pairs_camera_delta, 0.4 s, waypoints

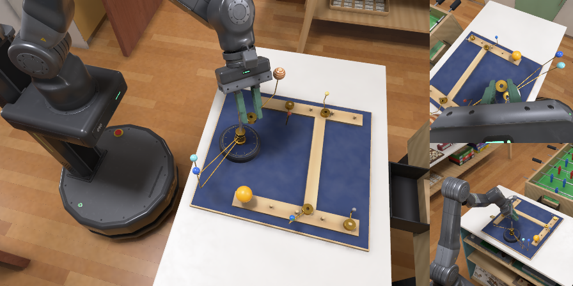R 84 -64 700, 23 87 43, -94 31 -13, 25. Camera 758, -4 -51 -86

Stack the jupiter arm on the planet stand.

position x=-21 y=-19 z=+13 rotation rx=+0.1 ry=+0.9 rz=+1.9 grip=-25
